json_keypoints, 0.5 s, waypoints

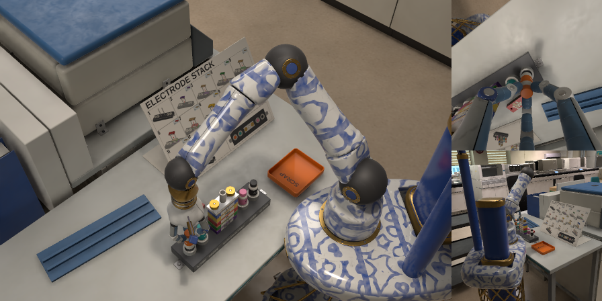R 485 6 967, 0 0 -100, 94 -33 0, 16, tips 0 -17 146, 14 8 147, -13 8 147. Base. Camera 445 692 2111, -5 -64 -77, -100 8 0
{"arm": {"points": [485.2, 6.2, 1087.5, 468.0, 11.9, 967.5, 501.6, 0.0, 967.5], "thumb": [0.0, -16.6, 146.4], "index": [14.3, 7.8, 146.8], "middle": [-12.5, 7.5, 146.8]}, "base": [0.0, 0.0, 0.000]}

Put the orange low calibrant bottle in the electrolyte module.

{"arm": {"points": [485.7, 7.1, 1078.8, 475.5, 10.3, 958.8, 495.2, 3.3, 958.8], "thumb": [0.0, -7.7, 142.3], "index": [2.7, 1.4, 140.8], "middle": [-1.5, 0.6, 140.7]}}
